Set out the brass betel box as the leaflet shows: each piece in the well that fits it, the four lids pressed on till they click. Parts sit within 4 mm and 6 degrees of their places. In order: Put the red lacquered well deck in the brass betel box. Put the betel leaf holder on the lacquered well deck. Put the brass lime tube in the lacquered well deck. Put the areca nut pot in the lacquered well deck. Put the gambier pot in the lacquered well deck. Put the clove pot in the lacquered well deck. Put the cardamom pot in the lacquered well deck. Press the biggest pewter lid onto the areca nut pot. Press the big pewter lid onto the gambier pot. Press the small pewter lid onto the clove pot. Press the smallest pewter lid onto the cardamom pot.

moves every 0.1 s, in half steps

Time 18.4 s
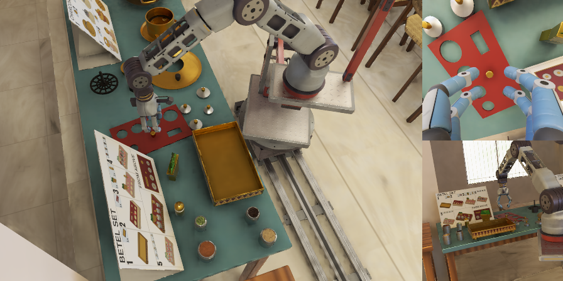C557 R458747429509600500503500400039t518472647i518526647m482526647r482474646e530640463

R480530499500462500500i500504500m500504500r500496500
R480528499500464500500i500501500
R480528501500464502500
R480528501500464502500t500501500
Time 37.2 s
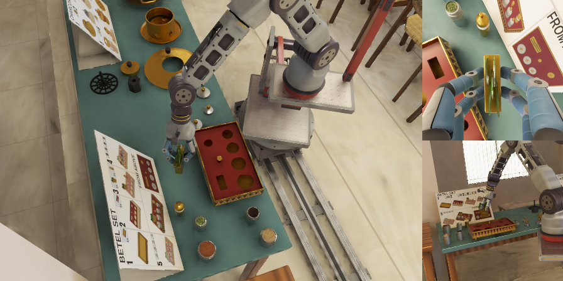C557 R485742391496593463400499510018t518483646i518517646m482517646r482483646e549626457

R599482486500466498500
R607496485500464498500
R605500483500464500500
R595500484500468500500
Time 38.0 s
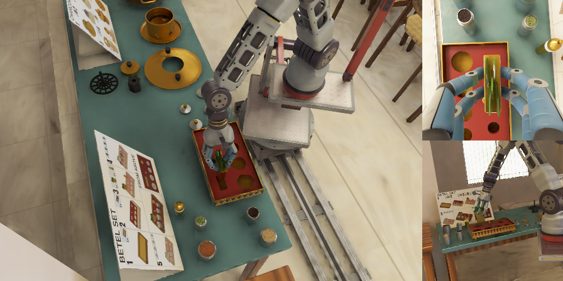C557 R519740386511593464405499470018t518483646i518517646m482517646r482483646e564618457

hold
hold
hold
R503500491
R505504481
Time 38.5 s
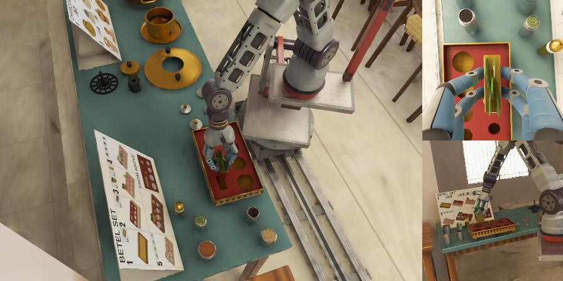C557 R519740386511593464405500470018t518483646i518517646m482517646r482483646e564618457

R508514472
R509522470
R507528479
R503532491
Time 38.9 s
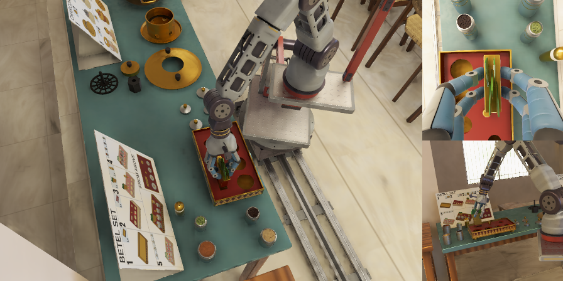C557 R521744381511593464405500470018t518483646i518517646m482517646r482483646e563621452

R500528498
R500520500
R500510500
hold
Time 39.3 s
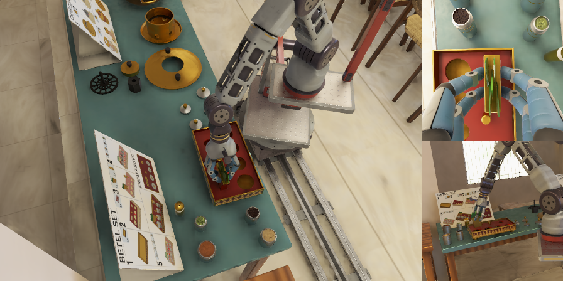C557 R521749380511593464405500470018t518483646i518517646m482517646r482483646e561623450

hold
R500510500
R500522500
R500526500
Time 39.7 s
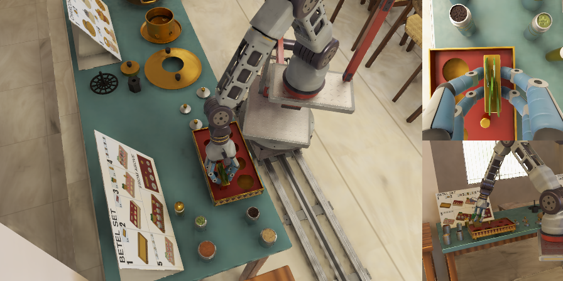C557 R521752380511593464405500470018t518483646i518517646m482517646r482483646e560624449

R500522500t500513495i500482493m500482493r500519492
R500514500t500504498i500494498m500494498r500507498
Rt500499500i500501500m500501500r500499500
hold
Rt500499500r500499500
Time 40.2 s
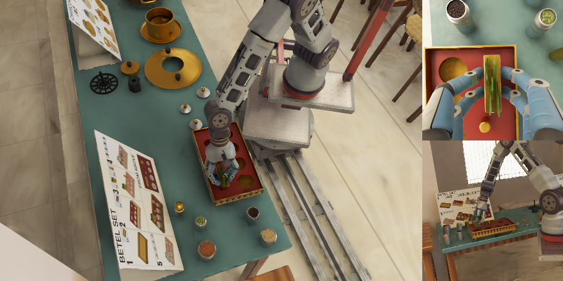C557 R521754380511593464405500470022t518481646i518519646m482519646r482481647e558625448

Ri500501500m500501500
Rt500497500i500502500m500502500r500497500
Rt500493500i500507500m500507500r500493500
Rt500493500i500507500m500508500r500492500
Rm500506500r500495500
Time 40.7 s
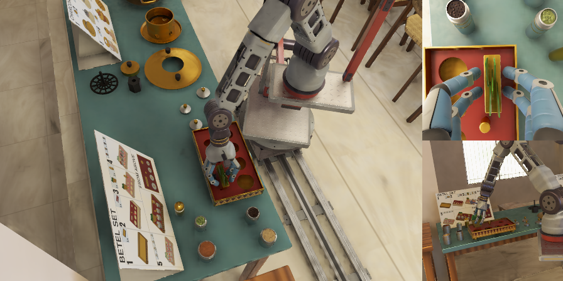C557 R521754380511593464405500470035t518474646i518525646m482525647r482474647e558625448

hold
hold
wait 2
R500488500
R500474500
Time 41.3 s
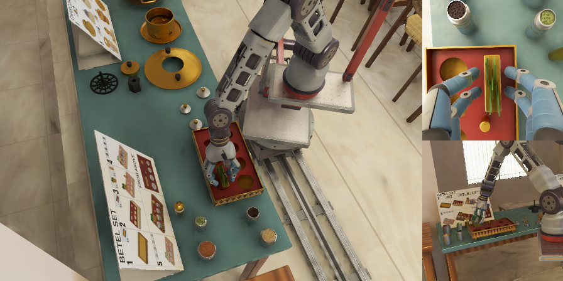C557 R521752380511593464405500470038t518473646i518527646m482527647r482473647e559625448

R500450500
R498430500
R493410495500504500500
R484406490500512498500t500498500i500502500m500502500r500498500
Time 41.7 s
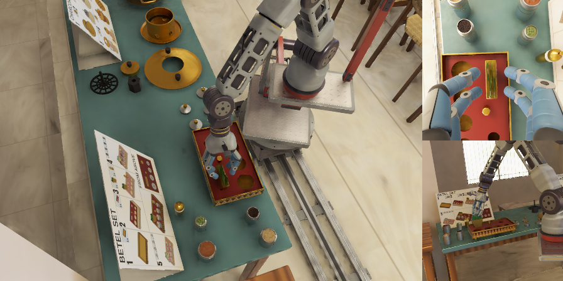C557 R520737380510593464404500472038t518473646i518527646m482527647r482473647e564620454

R472422480500524498500t500495500i500506500m500505500r500494500
R461448472500532498500t500492500i500508500m500508500r500492500
R456472467498536500500
R454486467498536500500
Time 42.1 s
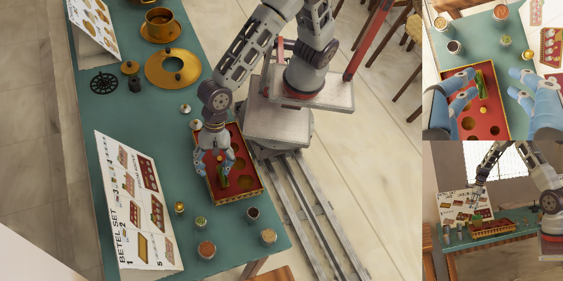C557 R512727374502592462400500494052t518466646i518534646m482534647r482466647e566618455

R456496467498536500500
R454500467498538500500
R456500467498538500500
R454504467498538500500
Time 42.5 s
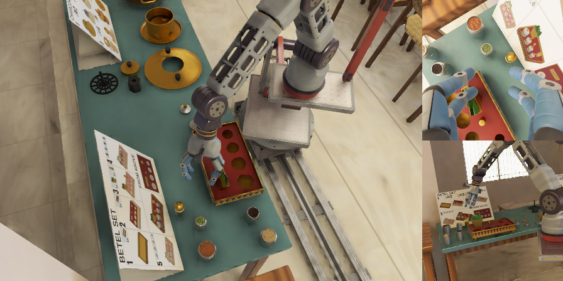C557 R503727367493592462402501520054t518465646i518535646m482535647r482465647e563621451

R454512467498536500500
R454520467498536502500
R456538467498536502500
R460554468498534502500
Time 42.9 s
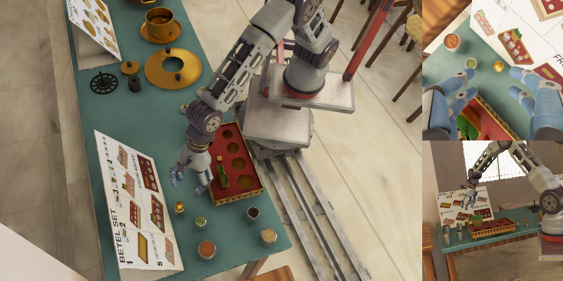C557 R493733360483592464410500545054t518465646i518535646m482535647r482465647e559627445

R470570477498526500500
R481572485498516500500
R491558495
R498538498
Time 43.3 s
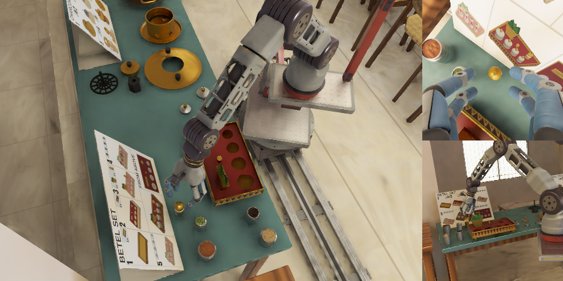C557 R489746357479592466415501553054t518465646i518535646m482535647r482465647e554634438

R500516502
hold
hold
hold
R500508500t500501500i500498500m500498500r500502500
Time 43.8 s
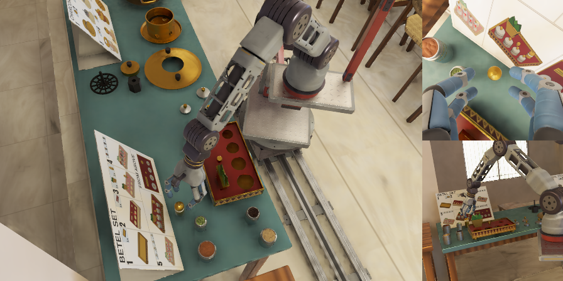C557 R490747358479591465415501553054t518465646i518535646m482535647r482465647e554635437

R498520502500502502500t500505500i500495500m500495500r500505500
R497536505
R497544505i500494499m500494499r500506499
R497548505t500512498i500483496m500483496r500518496
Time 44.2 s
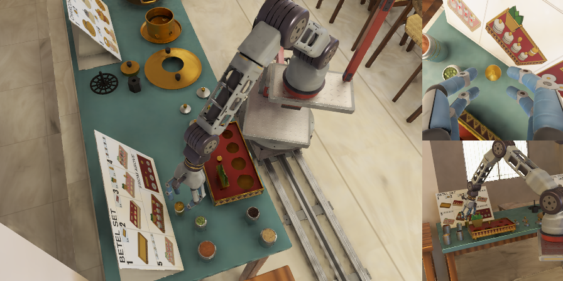C557 R489753358478591466416500554045t518469646i518530646m482530646r482470647e552638436

R499546504t500501500i500500501m500499500r500500501
R500538502i500504501m500503501r500496501
R500526500
R500514500
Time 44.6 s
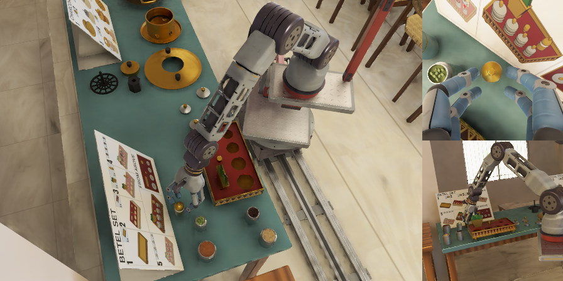C557 R489761359478591466416500554041t518471646i518529646m482528646r482472647e550641433

Rt500499500
Rm500501500
Rt500501500i500498500m500498500r500502500
Rt500505500i500495500m500495500r500506500
Rt500509500i500491500m500491500r500509500
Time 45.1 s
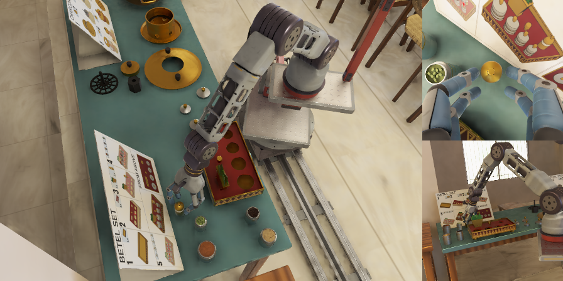C557 R489762359478591466416500554038t518473646i518527646m482527646r482473647e550642433

Rt500510500i500489500m500494500r500507500
Rt500504500i500495500m500495500r500505500
Rt500501500i500499500m500498500r500502500
Rt500512496i500483494m500484494r500517494
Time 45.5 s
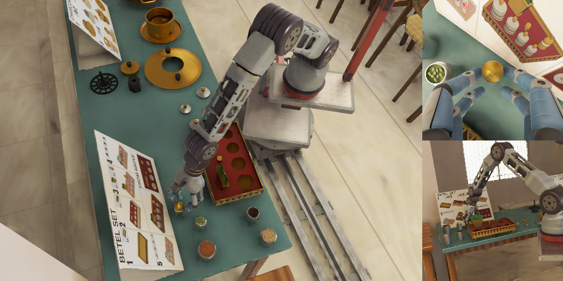C557 R489762359478591466416500554029t518477647i518523647m482521646r482479647e550641433

Rt500523490i500468485m500470485r500531485
Rt500529486i500461479m500465480r500536480
Rt500525488i500465482m500480489r500520489
Rt500524490i500466484m500484493r500515492
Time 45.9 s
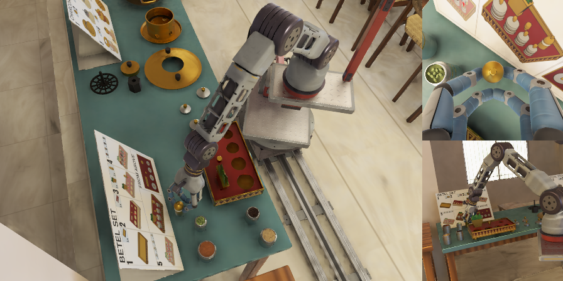C557 R489762359478591466416500554025t518480646i518521646m482505641r482495641e550642433

Rt500521491i500469486m500487495r500513494
Rt500520492i500471487m500488495r500511495
R500496500t500518493i500473489m500491496r500509496
R500488500t500517494i500475490m500492497r500508496
R500472500t500516494i500476491m500493497r500507497
R500448502t500516495i500477492m500494498
